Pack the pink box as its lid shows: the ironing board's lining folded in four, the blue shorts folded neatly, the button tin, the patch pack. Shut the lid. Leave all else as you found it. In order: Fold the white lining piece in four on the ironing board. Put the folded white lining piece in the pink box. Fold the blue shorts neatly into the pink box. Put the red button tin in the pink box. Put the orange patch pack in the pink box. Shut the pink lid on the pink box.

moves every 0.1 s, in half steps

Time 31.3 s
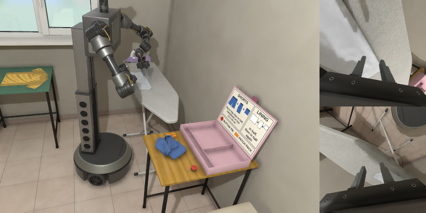C532 R470720672545586524415534540040e458674582 L489720738534594494582467454040e480643803

R510502555519520522500 L514508474523524517500e594466409
R514502557520520520500 L515506472521524516500e577466412
R517502558519520522500 L518506471521524516500e569464417
R515506553516520523500 L517508473519524517500e554464419
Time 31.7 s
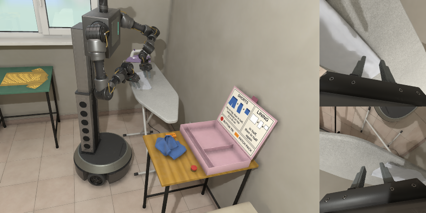C532 R472721684534589530417513555040e421693598 L493722732523597503576484437040e496636785

R512510545510524516500 L515510472513524515500e538470445
R508514535504528511500 L513514471505524513500e522476471
R512518527499530506500 L514516469499524513500e509486489
R509518528499528508500 L515518472497524512500
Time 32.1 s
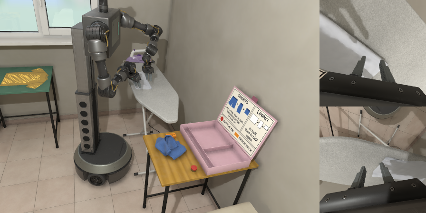C532 R474725691533591526429506570040e424694608 L495725725514599503564493424040e502631777

R507516527499528508500 L514516474497524512500
R503516532499530508500 L512516475497524512500
R504516530499528508500 L510516474497522512500
R505516528500528509500 L511518472497522512500
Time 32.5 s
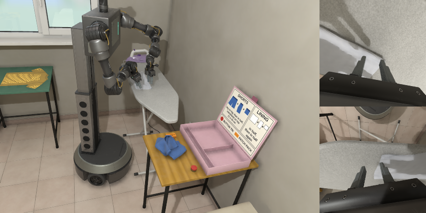C532 R475729697532593518445502584040e434692614 L498729720506600500550497414040e502632775

R505516528500528509500 L513516471499524513500
R506516529499528508500 L513516471499524513500
R505516528499528508500 L512516473497524512500
R505516528499528508500 L512516475497522512500
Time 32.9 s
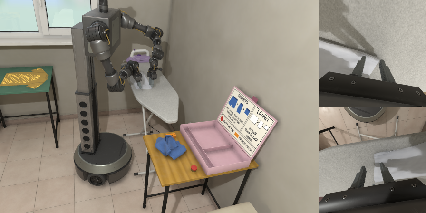C532 R477732703529595511464500593040e437691624 L501732714496600498534500406040e503633769

R502510519498520505500 L507510484499514508500
R501504507499508502500 L503504493498506504500
hold
hold
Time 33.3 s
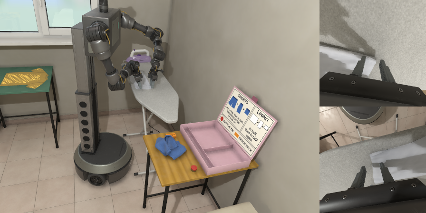C532 R477733705528596509470500595040e438690628 L501733712493600498530500405040e504634767

R486506502
R474514504
R479516502
R493512501
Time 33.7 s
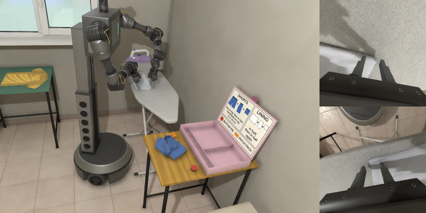C532 R473736705528596509470500595040e437690628 L501733712493600498530500405040e504634767

R498512499
R500510500
R506508501
R511502505
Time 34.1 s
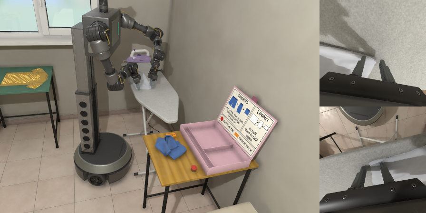C532 R474738706528596509470500595040e435690628 L501733712494600498530500405040e504634767

R514500504
R515500505
R515500505
R514500504
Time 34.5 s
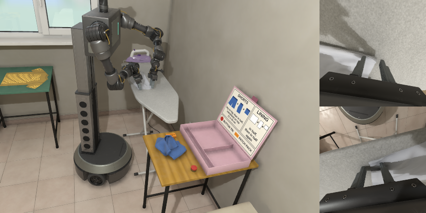C532 R477737707528596509470500595040e435690630 L501733712494600498530500405040e504634767

R508500501
hold
hold
hold
L500502500
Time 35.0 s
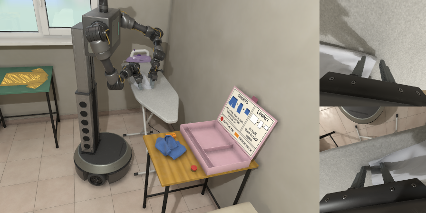C532 R478737707528596509470500595040e435690631 L501733712494600498530500405040e504634767

L499512497
L499522497
R502502501 L499520497
L500514500
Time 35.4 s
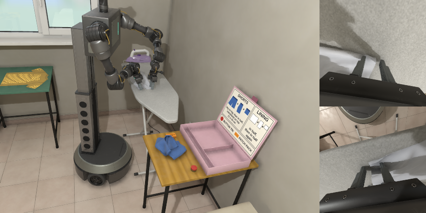C532 R478738707528596509470500595040e435690631 L501737712493600498530500405040e503636766

R500502500 L500512500
L500510500
R500504500 L500506500
hold
